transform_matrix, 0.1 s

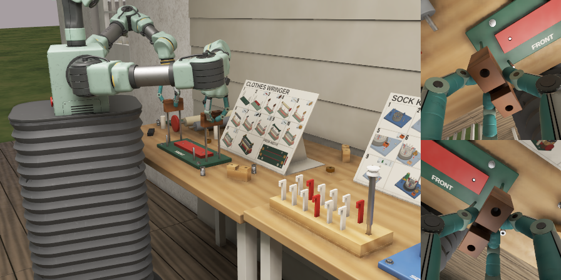R 466 -99 177, -4 18 -98, 25 -95 -18, 22, tips 0 -26 147, 10 11 143, -11 11 143. L 385 207 180, 4 -13 -99, 26 -96 13, 30, tips 0 26 148, 17 -13 146, -18 -13 146. Base. Camera 6 -1634 566, 27 92 -28, 96 -29 -3
right matrix: 0.966 0.254 -0.040 0.466 0.257 -0.949 0.180 -0.099 0.008 -0.185 -0.983 0.177; gripper: 0.022; thumb: 0.000 -0.026 0.147; index: 0.010 0.011 0.143; middle: -0.011 0.011 0.143
left matrix: 0.966 0.257 0.039 0.385 0.260 -0.957 -0.126 0.207 0.005 0.132 -0.991 0.180; gripper: 0.030; thumb: 0.000 0.026 0.148; index: 0.017 -0.013 0.146; middle: -0.018 -0.013 0.146
base: 0.000 0.000 0.000

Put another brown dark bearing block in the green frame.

right matrix: 0.967 0.239 -0.093 0.466 0.257 -0.896 0.362 -0.099 0.003 -0.374 -0.928 0.135; gripper: 0.008; thumb: 0.000 -0.014 0.142; index: 0.008 0.004 0.141; middle: -0.010 0.005 0.141
left matrix: 0.965 0.243 0.096 0.384 0.261 -0.903 -0.341 0.208 0.004 0.354 -0.935 0.139; gripper: 0.015; thumb: 0.000 0.021 0.146; index: 0.017 -0.010 0.146; middle: -0.017 -0.010 0.145
